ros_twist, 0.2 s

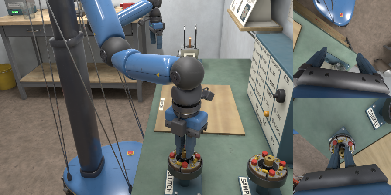R 436 -571 131, 0 0 -100, 88 -47 0, 18. L 259 284 154, 0 0 -100, -44 90 0, 94. Base. Camera 438 -1113 593, -16 86 -48, 99 15 -5

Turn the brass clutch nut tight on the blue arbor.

right_twist: {linear: {x: 0.000, y: -0.002, z: 0.000}, angular: {x: 0.00, y: 0.00, z: -2.01}}
right_gripper: {position: 0.009}
left_twist: {linear: {x: 0.000, y: 0.000, z: 0.000}, angular: {x: 0.00, y: 0.00, z: 0.00}}
left_gripper: {position: 0.094}
cmd_vel: {linear: {x: 0.000, y: 0.000}, angular: {z: 0.00}}
